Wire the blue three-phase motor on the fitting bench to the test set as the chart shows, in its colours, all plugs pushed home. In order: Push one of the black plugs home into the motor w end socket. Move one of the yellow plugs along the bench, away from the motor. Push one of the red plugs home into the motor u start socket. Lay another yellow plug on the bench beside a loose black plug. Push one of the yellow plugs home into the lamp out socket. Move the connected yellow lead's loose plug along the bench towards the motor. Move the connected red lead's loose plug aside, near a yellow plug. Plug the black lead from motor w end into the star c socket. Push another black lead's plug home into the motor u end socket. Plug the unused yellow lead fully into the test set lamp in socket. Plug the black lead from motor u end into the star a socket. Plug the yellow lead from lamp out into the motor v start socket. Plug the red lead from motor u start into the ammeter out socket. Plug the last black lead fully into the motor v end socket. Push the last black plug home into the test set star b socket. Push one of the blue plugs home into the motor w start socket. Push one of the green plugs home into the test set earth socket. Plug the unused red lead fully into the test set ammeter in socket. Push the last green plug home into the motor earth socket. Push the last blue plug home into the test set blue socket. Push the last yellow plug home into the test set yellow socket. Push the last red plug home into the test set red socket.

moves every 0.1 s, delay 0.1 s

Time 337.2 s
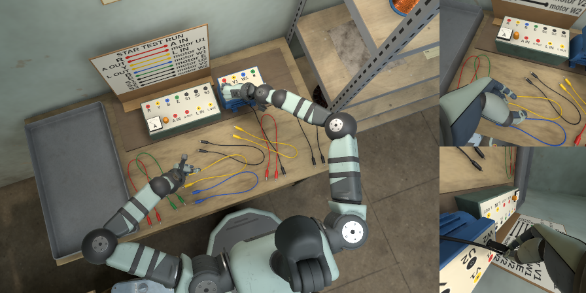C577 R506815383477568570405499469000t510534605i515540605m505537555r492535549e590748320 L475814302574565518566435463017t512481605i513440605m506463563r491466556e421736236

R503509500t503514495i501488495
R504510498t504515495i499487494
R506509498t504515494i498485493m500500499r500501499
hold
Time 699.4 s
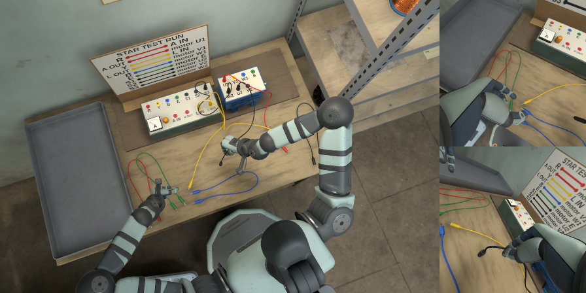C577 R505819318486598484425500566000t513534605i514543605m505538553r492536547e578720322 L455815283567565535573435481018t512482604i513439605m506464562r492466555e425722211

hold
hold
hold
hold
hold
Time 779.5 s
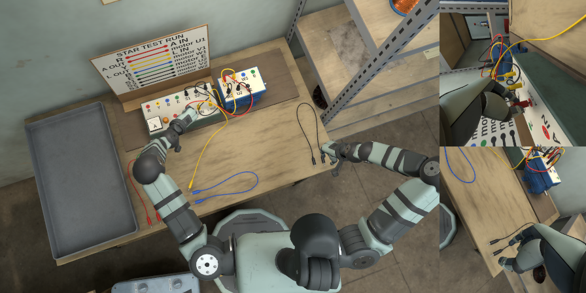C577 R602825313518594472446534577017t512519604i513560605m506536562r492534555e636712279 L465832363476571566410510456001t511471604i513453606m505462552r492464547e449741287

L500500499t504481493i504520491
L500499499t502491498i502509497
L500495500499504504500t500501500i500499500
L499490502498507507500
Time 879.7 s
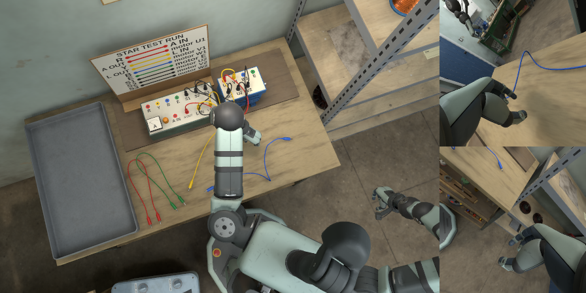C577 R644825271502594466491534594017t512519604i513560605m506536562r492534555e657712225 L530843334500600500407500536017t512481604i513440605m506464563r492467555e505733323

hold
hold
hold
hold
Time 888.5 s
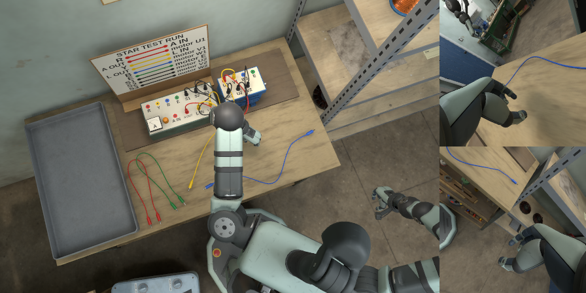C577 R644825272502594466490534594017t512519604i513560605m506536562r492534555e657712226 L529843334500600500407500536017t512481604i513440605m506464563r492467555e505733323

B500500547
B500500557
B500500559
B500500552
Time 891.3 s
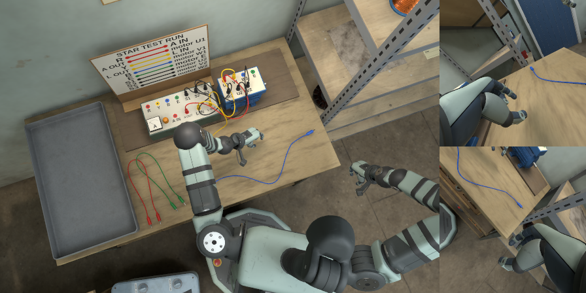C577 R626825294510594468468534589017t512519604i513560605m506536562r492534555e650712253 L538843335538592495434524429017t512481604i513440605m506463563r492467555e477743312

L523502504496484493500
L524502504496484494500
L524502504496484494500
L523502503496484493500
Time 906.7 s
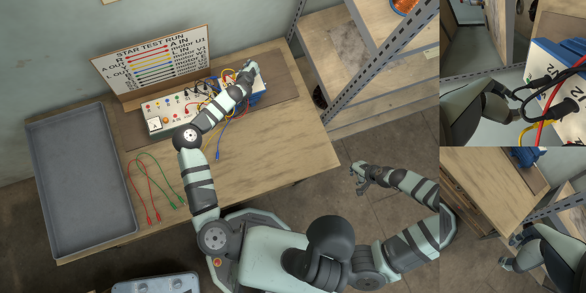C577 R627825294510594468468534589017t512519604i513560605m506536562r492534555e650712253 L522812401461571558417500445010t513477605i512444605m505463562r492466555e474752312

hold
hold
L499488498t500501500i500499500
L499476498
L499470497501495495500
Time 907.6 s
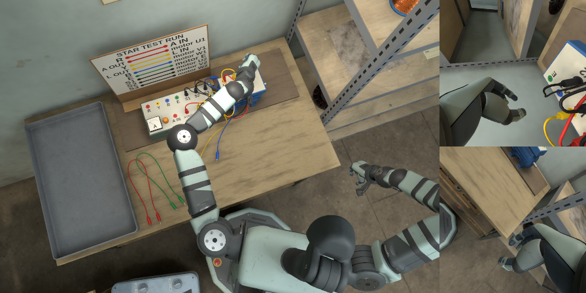C577 R627825294510594468468534589017t512519604i513560605m506536562r492534555e650712253 L521796399463576554427513432011t513477605i513444605m505463563r492466555e471745310

L489489476501486487500
L488495474502486487500
L488501473502487488500
L489505472501487488500
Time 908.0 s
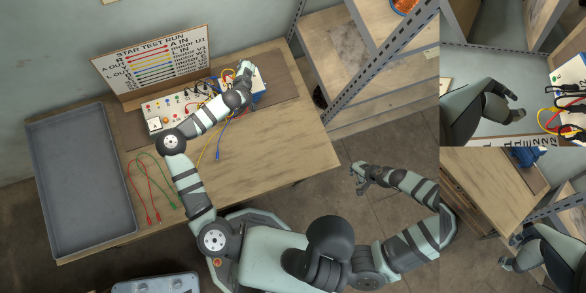C577 R626825294510594468468534589017t512519604i513560605m506536562r492534555e650712253 L517793388467581549447527420011t513477605i513444605m505463563r492466555e463746307

L489507473501486488500
L489509474501486488500
L489510475502486487500e493513498
L489512475502486487500
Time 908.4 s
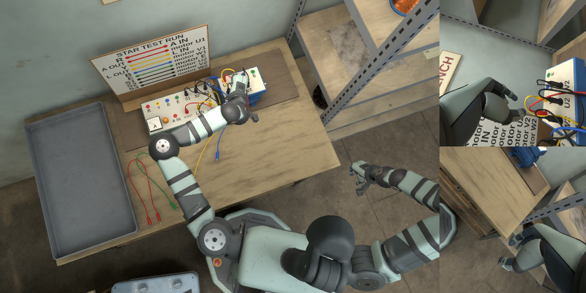C577 R626825294510594468468534589017t512519604i513560605m506536562r492534555e650712253 L512796377474586545471537412011t513477605i513444605m505463563r492466555e458748304

L490513475501486488500
L490514475501486488500e507503504
L492515476501487488500e511494506
L494515478501488488500e519477509
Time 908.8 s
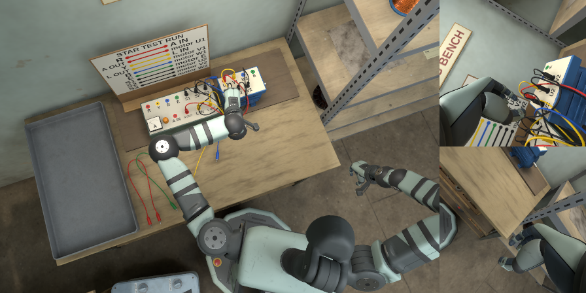C577 R626825294510594468468534589017t512519604i513560605m506536562r492534555e650712253 L508803366481589542497542409011t513477605i513444605m505463563r492466555e457752304

L494514481501488489500e528460509
L492514482501488490500e538457509
L491516480501487489500e545462508
L491519479501486487500e548476508
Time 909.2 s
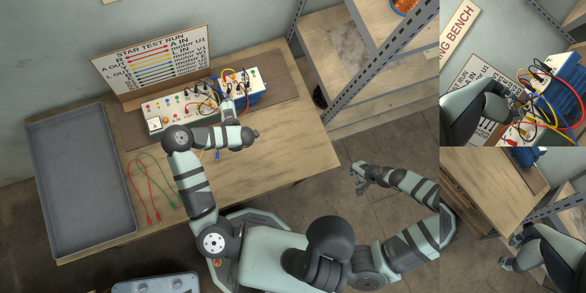C577 R626825294510594468468534589017t512519604i513560605m506536562r492534555e650712253 L505810358489590541519543412011t513477605i513444605m505463563r492466555e468738308

L491521480501485487500e547489508
L491523482502485487500e543499508
L492524484502486487500e540507506
L494526486501486487500e534512505
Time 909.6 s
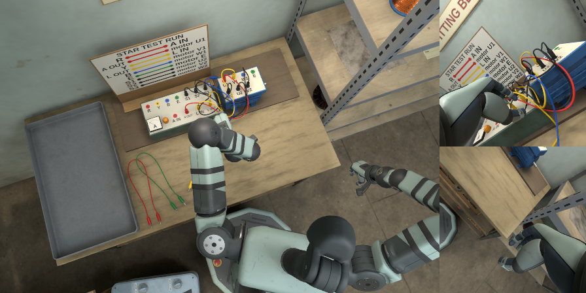C577 R627825294510594468468534589017t512519604i513560605m506536562r492534555e650712253 L501819350498591542546539420011t513477605i513444605m505463563r492466555e488732311

L495527487501486487500e532515504
L495528489501486487500e529517503
L496528491501486488500e525518502
L497529494501486488500e523519501
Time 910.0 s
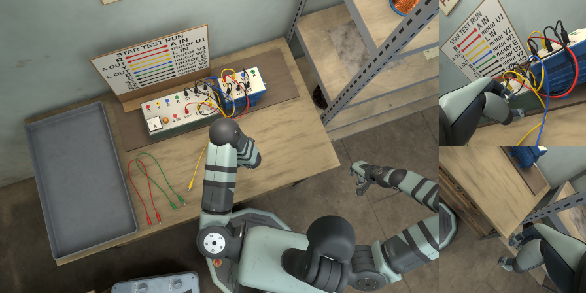C577 R627825294510594468468534589017t512519604i513560605m506536562r492534555e650712253 L499831345506589545568529432011t513477605i513444605m505463563r492466555e502737313

L498529496502486487500e519518501
L499527497502487488500e512518501
L499525497501488489500e502519502
L499522498501490491500e498516502
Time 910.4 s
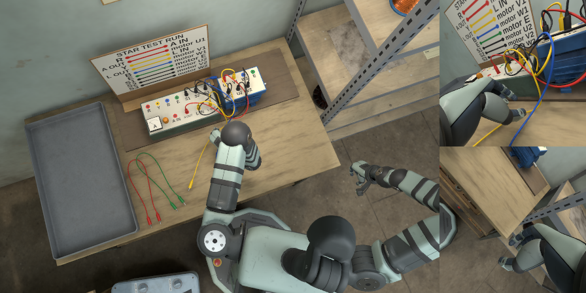C577 R627825294510594468468534589017t512519604i513560605m506536562r492534555e650712253 L499843344513586549584517449011t513477605i513444605m505463563r492466555e511746313

L498517498500493494500
L499511498500496497500
hold
hold
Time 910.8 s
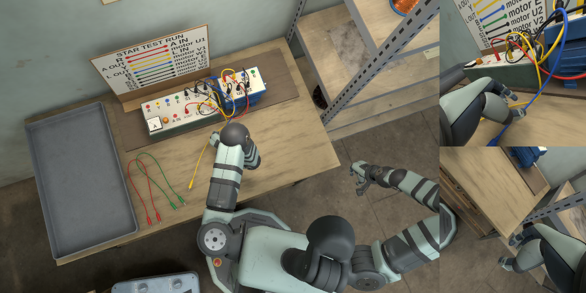C577 R627825294510594468468534589017t512519604i513560605m506536562r492534555e650712253 L499850344514585551590510457011t513477605i513444605m505463563r492466555e510752314

hold
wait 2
L500503501t500498500i500502500
L501507504t501493498i501506498m500500499r500500499
L502511506t500498500i500502500m500500499r500501500
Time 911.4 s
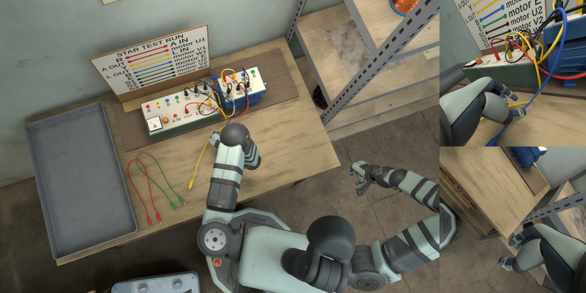C577 R627825294510594468468534589017t512519604i513560605m506536562r492534555e650712253 L499850345514585551590510457011t513477605i513444605m505463563r492466555e510752314

L502513507t500494499i500505499r500500499
L502513506500500499500t500491498i501508498m500500497r500500498
L502512505t500502500i500498500m500500501r500500501
L501509505i499495501
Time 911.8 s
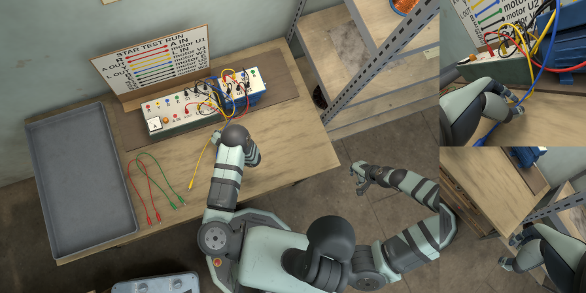C577 R627825294510594468468534589017t512519604i513560605m506536562r492534555e650712253 L500856348515585551590510457001t513470603i513451604m505463561r492466554e511757314

L500506503m500500502
hold
Lt499502501
hold
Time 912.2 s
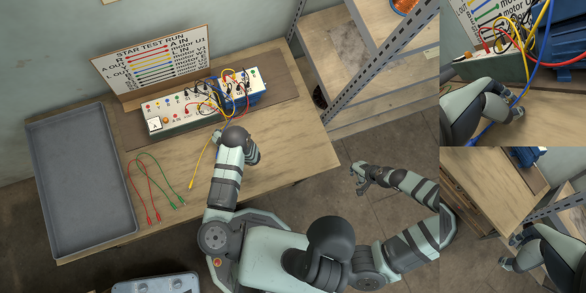C577 R627825294510594468468534589017t512519604i513560605m506536562r492534555e650712253 L501859349515585551590510457006t513474604i513446605m505463562r492466556e511759314

Lt499499501i500502500
Lt499497500i500504500
Lt499496500
L499501500t499496500i500504500
Lt499496500i500504500
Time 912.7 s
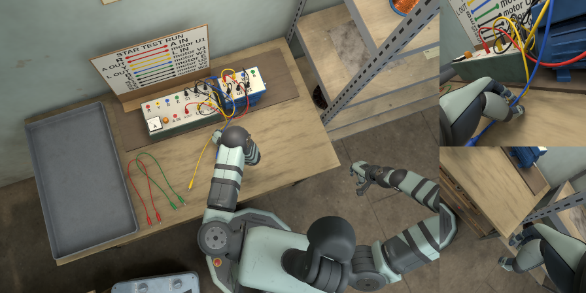C577 R627825294510594468468534589017t512519604i513560605m506536562r492534555e650712253 L501859349515585551590510457002t514471604i513450605m505463562r492466556e511759314

Lt499496500i501504500
Lt499496500i501505500
Lt499495500i501505500
Li500504500
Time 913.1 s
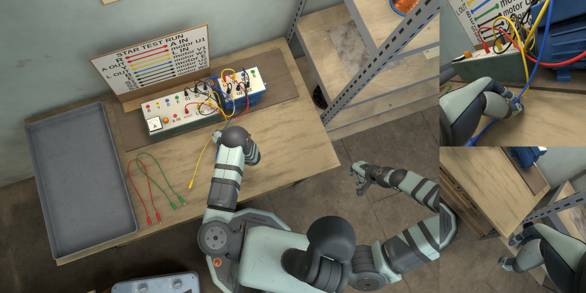C577 R627825294510594468468534589017t512519604i513560605m506536562r492534555e650712253 L501859349515585551590510457000t514467605i514454606m505463562r492466556e511759314

Lt499495498i500505498r500500499
Lt499489496i501511496m500500498r500500498
Lt500484494i503515494m500500497r500500497
Lt500484494i503515494
L499498499t500487495i502513495m500500497r500500498
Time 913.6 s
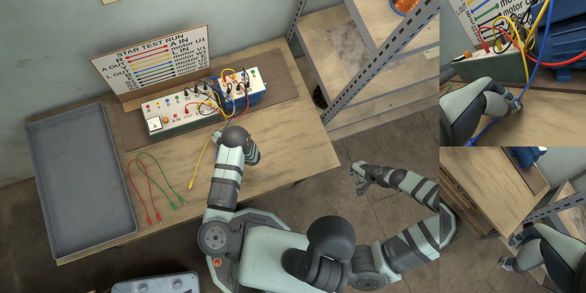C577 R627825294510594468468534589017t512519604i513560605m506536562r492534555e650712253 L501859350515585551590510457000t514464604i514457605m505463560r492466553e511759314

L499496499t500489496i502512495r500500498
L499493499t499494498i501507497m500500497r500500498
L499489498t500493498r500500498
L499488497i501508497m500500497r500500498
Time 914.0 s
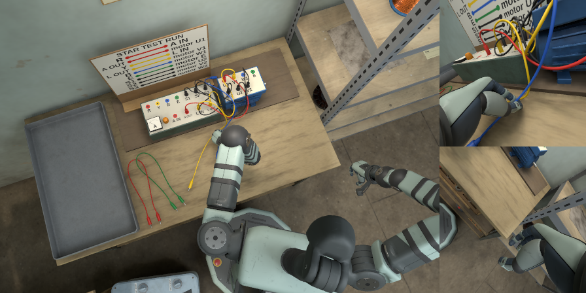C577 R627825294510594468468534589017t512519604i513560605m506536562r492534555e650712253 L501857349515585551590510457000t513464605i514457605m505463557r492466551e511758314

L499489498r500499498
L499491499t500492497m500499498
L499493499
L499495499t500491497r500499499
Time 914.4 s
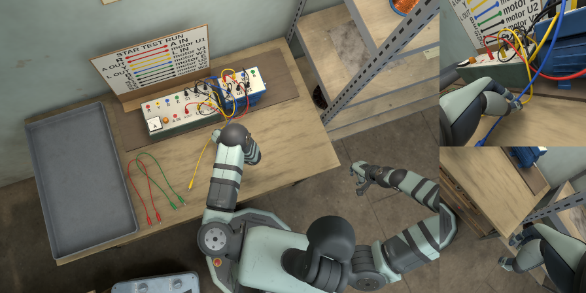C577 R627825294510594468468534589017t512519604i513560605m506536562r492534555e650712253 L501853349515585551590510457000t513464605i514457605m505463554r492465549e510754314

Li502509497m500500499
Lr500499499
Li502510496
Lt501491497i501511496r500499499
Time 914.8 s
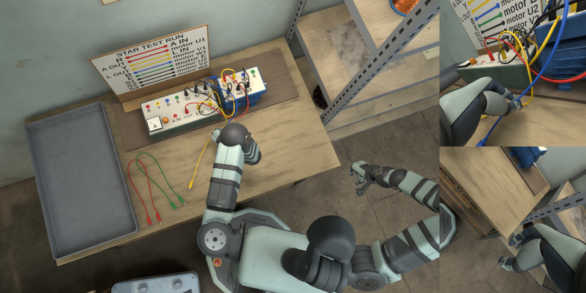C577 R627825294510594468468534589017t512519604i513560605m506536562r492534555e650712253 L501852349515585551590510457000t513464605i515456606m505462553r492464548e510753314

Lt501490496
hold
Lt501489496i502512496
Lm500500499
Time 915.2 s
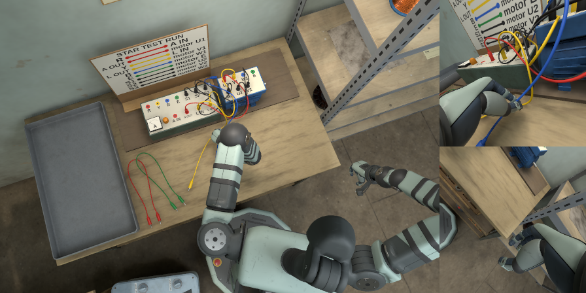C577 R627825294510594468468534589017t512519604i513560605m506536562r492534555e650712253 L501852349515585551590510457000t513464605i514457605m505463553r492463547e510753314

L500495498t501488496
L500487497i502512495
L501476496500501501500t501487495
L501467495501501503500i502513495
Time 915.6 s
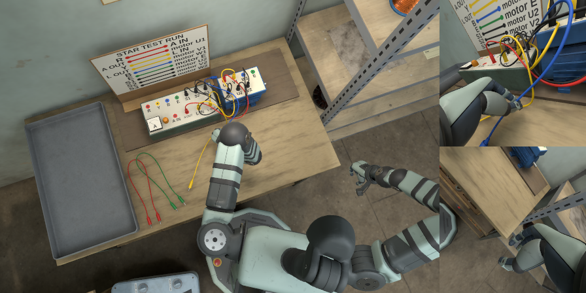C577 R627825294510594468468534589017t512519604i513560605m506536562r492534555e650712253 L501848348515585551590510457000t512464605i514457605m505463552r492463547e510750314

L501461495501501505500e509469493
L502460496501500507500t502487495e518466489
L502460497501500508500t502486494i503514494e518467487
L502460498500501508500e518466483
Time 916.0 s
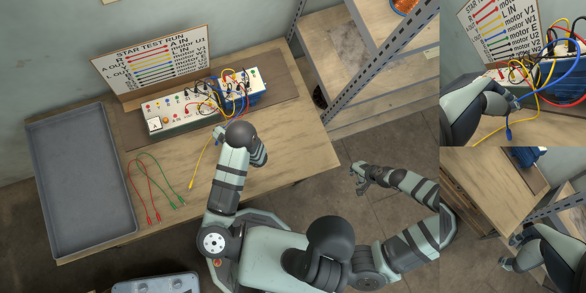C577 R627825294510594468468534589017t512519604i513560605m506536562r492534555e650712253 L502831347509585552588518456000t512464605i514457605m505463552r492463547e514737311

L501460500500501508500t502485494i503515494e516466481
L500460501501501508500e509469482
L500461503501501507500
L500461505501501507500
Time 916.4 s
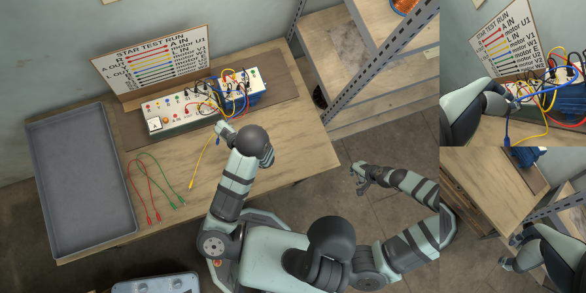C577 R627825294510594468468534589017t512519604i513560605m506536562r492534555e650712253 L502814347499585552585528455000t512464604i514458605m505463552r492463547e520722303

L499461507501501508500t502484494
L499462508501501508500
L498462510501501508500
L497462512501501507500
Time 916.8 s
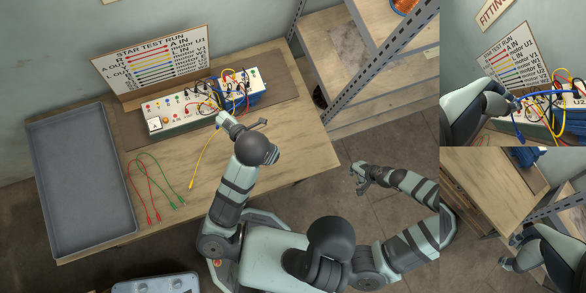C577 R627825294510594468468534589017t512519604i513560605m506536562r492534555e650712253 L502797351490584553580539454000t512464605i514458605m505463552r492463547e519710295

L497463515501500507500
L496464517501501508500
L495466518501501508500
L494467520501501507500
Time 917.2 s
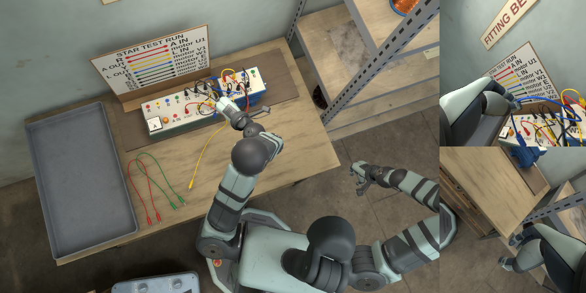C577 R627825294510594468468534589017t512519604i513560605m506536562r492534555e650712253 L501781358481582554574548453000t512464605i514458605m505463552r492463547e517703289

L494468521501501507500
L494468522501501507500
L494468522501501508500
L493469523501501508500
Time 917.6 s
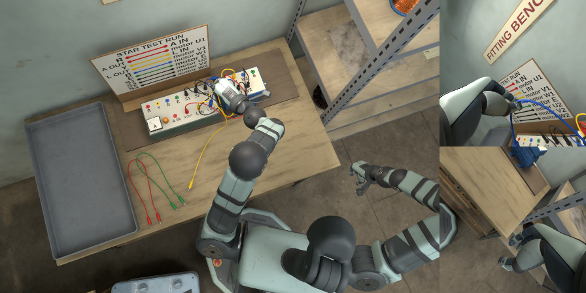C577 R627825294510594468468534589017t512519604i513560605m506536562r492534555e650712253 L498767368473579555568556453000t512464605i514458605m505463552r492463547e515699286

L493469523501501507500
L493469523502501507500e496503505
L493469522502501507500e494503506
L492468521501501508500e497503505
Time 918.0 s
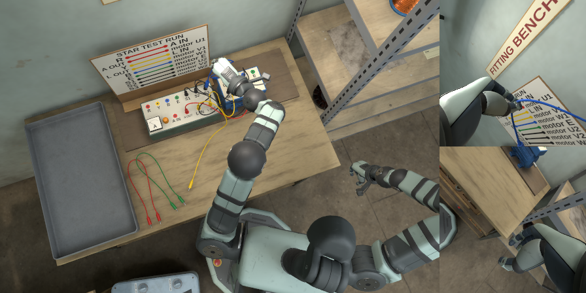C577 R627825294510594468468534589017t512519604i513560605m506536562r492534555e650712253 L496753378465574557560564453000t512464605i514458605m505463552r492463547e515699286

L492466519501501508500
L494466517501501507500
L496465514501501507500
L496463513502502508500
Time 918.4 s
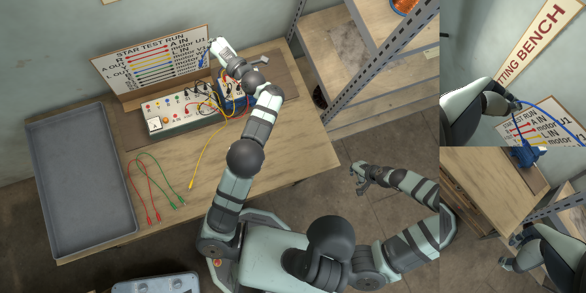C577 R627825294510594468468534589017t512519604i513560605m506536562r492534555e650712253 L493738387457570558552571453000t512464605i514458605m505463552r492463547e514700287

L496462510502501508500
L496462508501501507500
L497461505501501506500
L498460503501501505500
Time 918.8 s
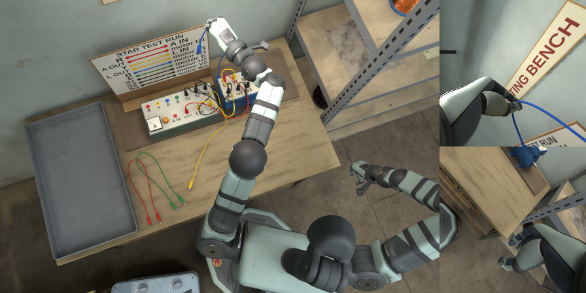C577 R627825294510594468468534589017t512519604i513560605m506536562r492534555e650712253 L491722392451564559543577453000t512464605i514458605m505463552r492463547e515700286

L498459501
L499460500
L499462499
L499465499
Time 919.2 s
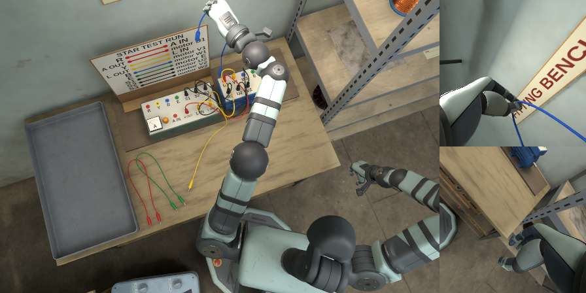C577 R627825294510594468468534589017t512519604i513560605m506536562r492534555e650712253 L491704393449562560540579453000t512464605i514458605m505463552r492463547e516699285

L499472499
L499479498
L499487498
L499494498
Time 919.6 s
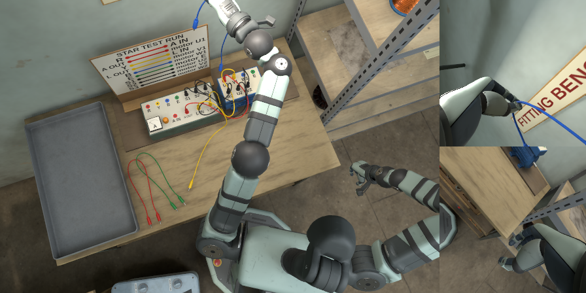C577 R627825294510594468468534589017t512519604i513560605m506536562r492534555e650712253 L492693393449562560540579453000t512464605i514458605m505463552r492463547e517701287

L498498498
hold
hold
hold
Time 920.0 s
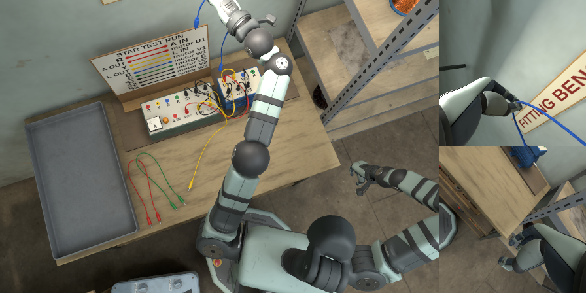C577 R627825294510594468468534589017t512519604i513560605m506536562r492534555e650712253 L492692393449561560540579453000t512464605i514458605m505463552r492463547e517701287

hold
hold
L497501497
hold
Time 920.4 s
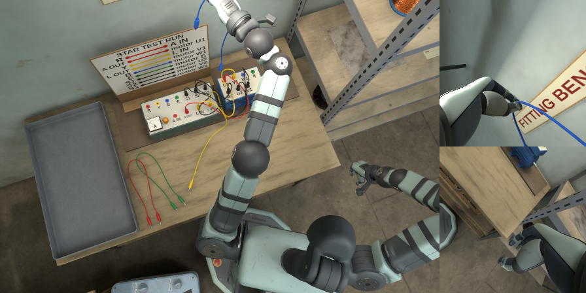C577 R627825294510594468468534589017t512519604i513560605m506536562r492534555e650712253 L492692393449561560540579453000t512464605i514458605m505463552r492463547e517701287

hold
hold
hold
hold
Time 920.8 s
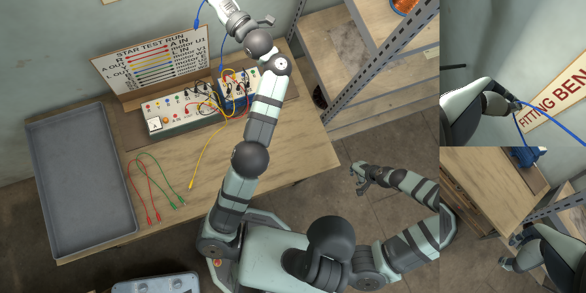C577 R627825294510594468468534589017t512519604i513560605m506536562r492534555e650712253 L491692393449561560540579453000t512464605i514458605m505463552r492463547e517701287

L498499494499502500500
L499498488498504500500
L501496476497508500500
L503496467496511501500
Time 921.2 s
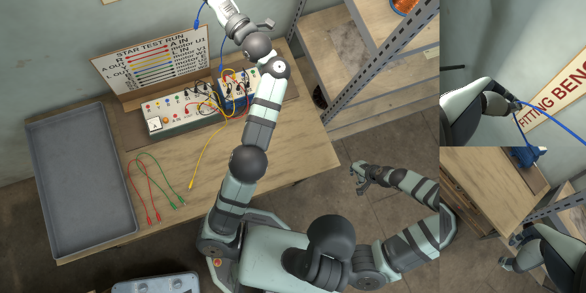C577 R627825294510594468468534588017t512519604i513560605m506536562r492534555e650712253 L492692390451563561538578450000t512464605i514458605m505463552r492463547e515697283

L505496463495513501500
L508498465495513500500
L510500472495511500500e466489477
L511501479496509500500e449497497
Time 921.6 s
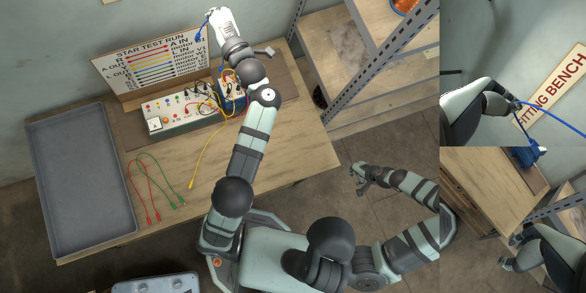C577 R627825294510594468468533589017t512519604i513560605m506536562r492534555e650712253 L496691375463566565526575439000t512464605i514458605m505463552r492463547e506685263

L509500481496509500500e448503506
L511500477496510500500e455506504
L516500473495512500500e463507503
L522500472495513501500e473506502
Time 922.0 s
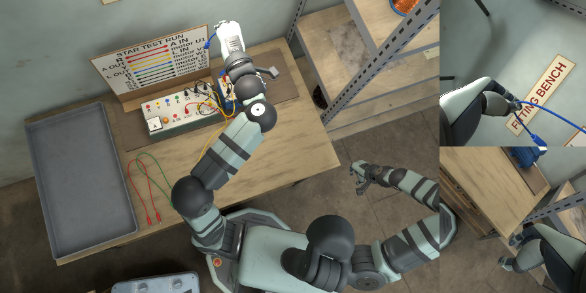C577 R626825295510594468468534588017t512519604i513560605m506536562r492534555e650712253 L502692366473570566516571431000t512464605i514458605m505463552r492463547e484686263

L525502475495513501500e482505502
L527504480495513501500e488505503
L529506483494513500500e493503503
L529508486494513500500
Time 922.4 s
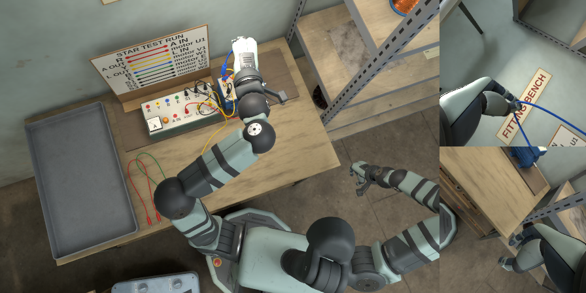C577 R627825294510594468468534589017t512519604i513560605m506536562r492534555e650712253 L514693356485575565500566425000t512464605i514458605m505463552r492463547e475688263

L529508488495513501500e498503506
L530508489495513501500e499505512
L530508491495513500500e500505513
L531510493495514500500e501506517
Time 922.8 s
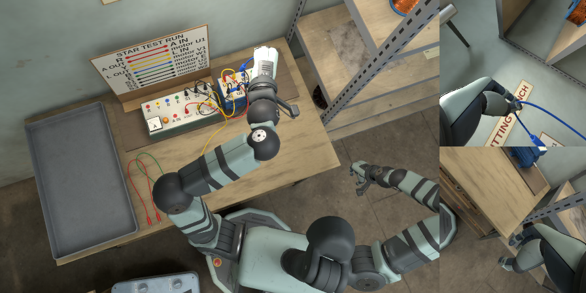C577 R627825294510594468468534589017t512519604i513560605m506536562r492534555e650712253 L528697352496579561484559421000t512464605i514458605m505463552r492463547e474689265

L531511495495514501500e502507518
L530512497495513500500e505506516
L529513498495513500500
L529514499495513501500
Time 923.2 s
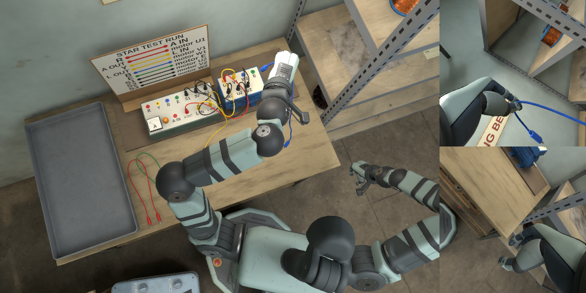C577 R627825294510594468468534589017t512519604i513560605m506536562r492534555e650712253 L542703350507584554467553422000t512464605i514458605m505463552r492463547e475692272

L529515501495513500500
L528516502495513500500
L528518503495514501500
L526519504495514501500
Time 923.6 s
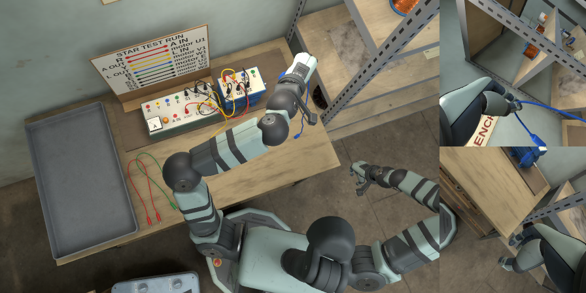C577 R627825294510594468468534589017t512519604i513560605m506536562r492534555e650712253 L556710351516588545451546426000t512464605i514458605m505463552r492463547e478694278

L524520504495513500500
L523522504495513500500
L522524505495513500500
L519525505495513500500
